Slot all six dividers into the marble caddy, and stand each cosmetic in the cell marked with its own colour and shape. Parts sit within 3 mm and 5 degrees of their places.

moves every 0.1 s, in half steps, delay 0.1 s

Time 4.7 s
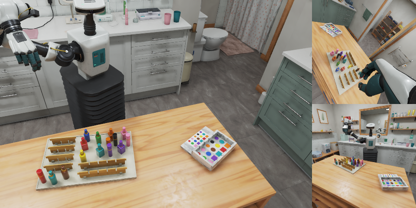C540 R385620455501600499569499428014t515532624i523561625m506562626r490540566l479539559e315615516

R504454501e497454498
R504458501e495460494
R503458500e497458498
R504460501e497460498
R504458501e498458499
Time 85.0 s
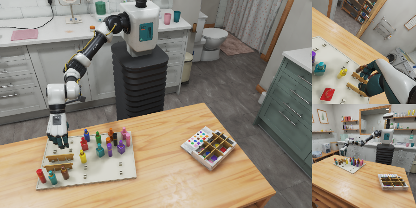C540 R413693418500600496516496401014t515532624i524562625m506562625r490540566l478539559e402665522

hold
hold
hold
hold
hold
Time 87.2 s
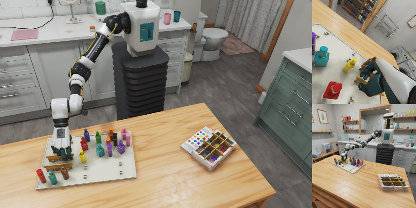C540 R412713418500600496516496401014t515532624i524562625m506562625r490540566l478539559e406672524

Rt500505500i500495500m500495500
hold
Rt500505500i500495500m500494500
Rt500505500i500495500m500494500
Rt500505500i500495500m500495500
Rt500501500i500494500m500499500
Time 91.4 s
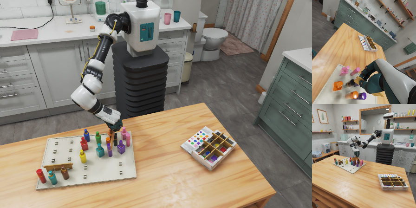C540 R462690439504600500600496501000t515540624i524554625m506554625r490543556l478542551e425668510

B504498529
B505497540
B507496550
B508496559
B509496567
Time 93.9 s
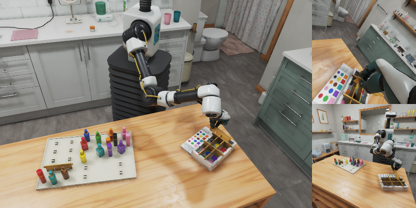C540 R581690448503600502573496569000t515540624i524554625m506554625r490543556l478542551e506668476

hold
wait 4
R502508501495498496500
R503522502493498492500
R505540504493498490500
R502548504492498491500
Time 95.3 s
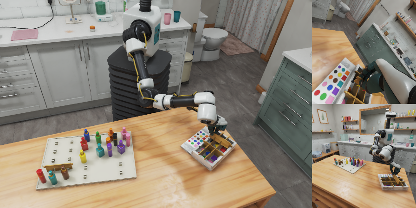C540 R582701448511599496571495571000t515540624i524554625m506554625r490543556l478542551e502673478

hold
hold
Rt501515494i499494498
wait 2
R499504504
R499512504499502502500
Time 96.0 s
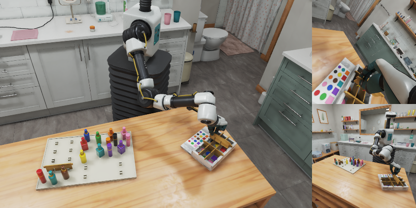C540 R582701448511599496571495571000t515540624i524554625m506554625r490543556l478542551e502673478

R499518504
R499516504500500500500
R498510503
R498504503500500500500
R498500503502500501500
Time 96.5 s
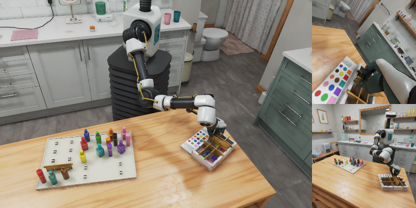C540 R582706448510599496571496570000t515540624i524554625m506554625r490543556l478542551e502675480

R500502503505500504500
R502506501504500505500
R503512500504500505500
R500516500504500505500
R499516502503500502500
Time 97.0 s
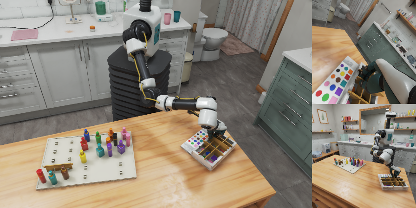C540 R582709448506600500571496570000t515540624i524554625m506554625r490543556l478542551e505674480

R499512502
R498510503
R499504504
R499502504
hold
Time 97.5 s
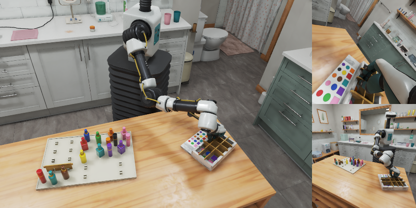C540 R582712448506600500571495570000t515540624i524554625m506553625r490543556l478542551e506675481

R499500502
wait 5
Rt500508498i499497499m500496498
R499502502t500499500i500499500m500499500
Rt500498500i500502500m500502500
R499500502t500496500i500505500m500505500
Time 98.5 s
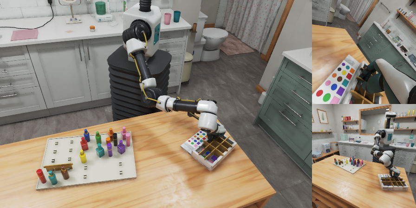C540 R582712448506600501571495570000t515538624i524554625m507554625r490543556l478542551e506674481

R499486502500502500500t500495500i501508500m500508500r500499502l500499501
R499468502498504499500t500495500i500509500m500506500r500497503l501497503
R497438498500512497500t500497500i499505500r500499505l500499504
R493418490501518496500t500499500i499501500r500499503l500499503
R488420476502528494500r500500502l501500506
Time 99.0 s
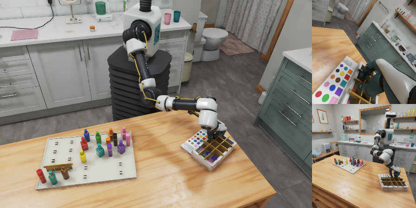C540 R582704447507600500575495566015t515532624i524563625m507561625r490541560l478540554e502673478

R485440464500534493500i500499500r500500502
R482464454500536493500r500500502
R481478448500536493500r500500502
R481490448503538492500r500500502
R479494447502538491500r500500502
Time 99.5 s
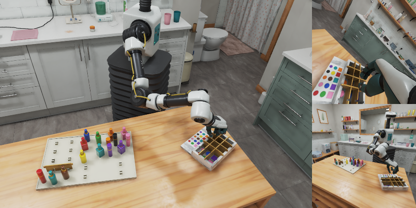C540 R579693437512599498589490544015t515532624i524562625m507562625r490541563l479539559e492669472

R479496447502536491500r500500502
R479496447500536493500
R479498447500536493500r500499501
R481496446500538493500
R481496446500538493500
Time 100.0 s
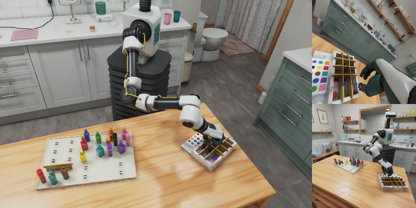C540 R574693423518598495598483512015t515532624i524562625m507562625r490541565l479540559e481666469

R479498447500536493500
R479498447500536493500
R481496448500538493500
R481496446500538493500
R479496447500536493500
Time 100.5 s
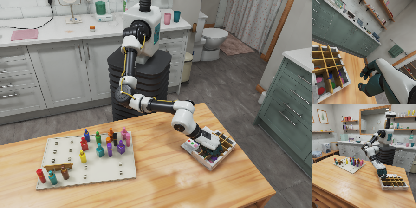C540 R569693406522597489594476476015t515532624i524562625m507562625r490540566l479540559e475664468

R481496446500536493500
R481496448500538493500
R485498454500534493500
R486498462499528494500
R490496473498520496500
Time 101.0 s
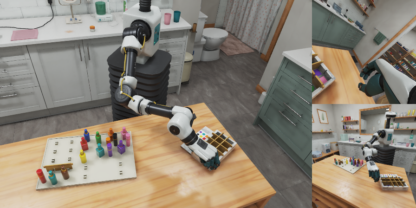C540 R564693392524596484580471448015t515532624i524562625m507562625r490540566l479540559e477665469

R493496482500514497500
hold
hold
hold
B499500497
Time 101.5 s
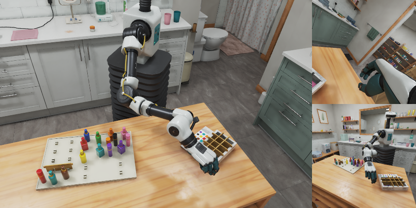C540 R563693389524595482575470442015t515532624i524562625m507562625r490540566l479540559e478666469

B498500489
R498496503 B496499478
B493498466
B491498454
B489498444
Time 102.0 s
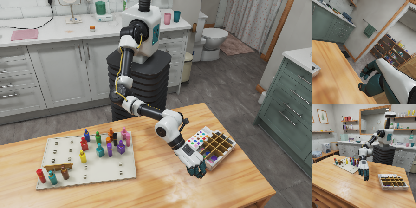C540 R546693384522595480571470436015t515532624i524562625m507562625r490540566l479540559e469666470

B487497436
B486497430
B486497425
B485497422
B484497422
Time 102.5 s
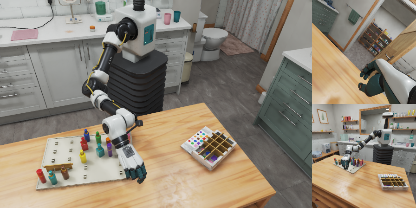C540 R486693379517595475552470420015t515532624i524562625m507562625r490540566l479540559e436666481

B484498423
B486498426
B487497431
B488497438
B489498445
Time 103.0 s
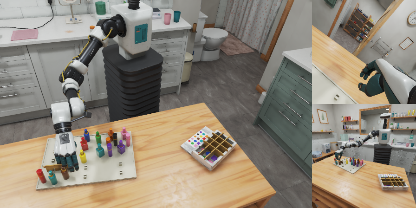C540 R424693391509595471529470409015t515532624i524562625m507562625r490540566l479540559e402666503

B491499456
B494499468
B496499479
B498499490
hold
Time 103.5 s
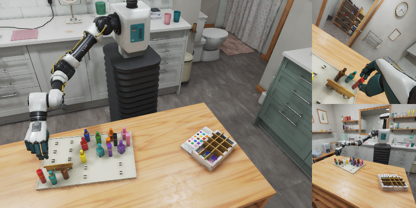C540 R395693402505595470516469406015t515532624i524562625m507562625r490540566l479540559e387666518

hold
hold
hold
hold
hold
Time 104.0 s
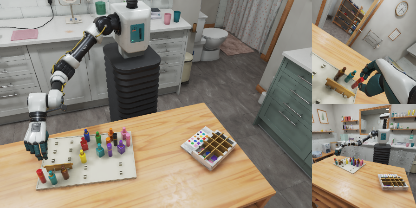C540 R395693402505595470516470406015t515532624i524562625m507562625r490540566l479540559e386666519

hold
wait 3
R496510505
R492526507
R492552507
R495568506
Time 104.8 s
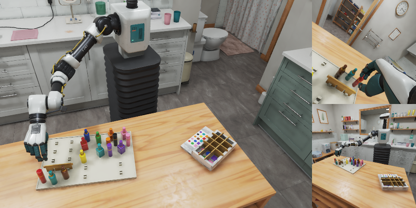C540 R394699402505595470516470406015t515532624i524562625m507562625r490540566l479540559e387667520

R499572504500502500500
R502556504
R503538502
R502522504
hold
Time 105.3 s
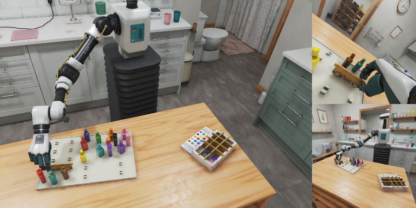C540 R394713402505595470516470406015t515532624i524562625m507562625r490540566l479540559e391672520

R500500503
hold
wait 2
Rt500505500i500496500m500495500
hold
Rt500505500i500496500m500495500
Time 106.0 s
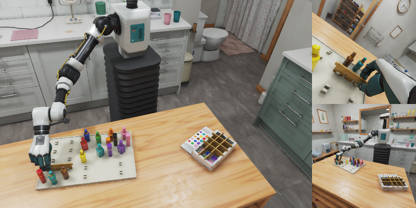C540 R394713402505595470516470406013t515533624i524561625m507561625r490540566l479540559e392672520

Rt500505500i500496500m500494500
Rt500505500i500496500m500494500
Rt500501500i500496500m500497500
Rt500500499i500495500m499500499
Rt500506498i500499499m499496498
